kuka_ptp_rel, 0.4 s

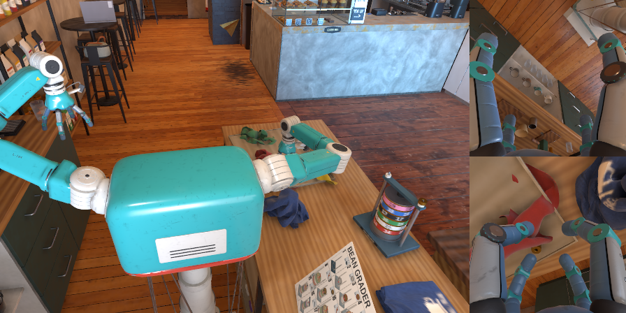R joints 32 73 -32 93 -102 90 97, 433 -486 170, 0 0 -100, -24 97 0, 45, tips 0 -29 123, 30 0 123, 0 29 123, -29 0 123. L joints 101 92 -60 108 -57 115 -42, 333 374 522, 0 0 -100, 0 -100 0, 126, tips 0 73 123, 73 0 123, 0 -73 123, -73 0 123. Torso joints 597. Base. Camera -685 9 1073, 79 -17 -59, -20 -98 2

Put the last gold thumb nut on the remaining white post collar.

R: PTP_REL {A1 9.10, A2 -14.27, A3 -8.83, A4 -11.35, A5 -7.84, A6 -1.63, A7 -13.30}
R: GRIP(45.3)
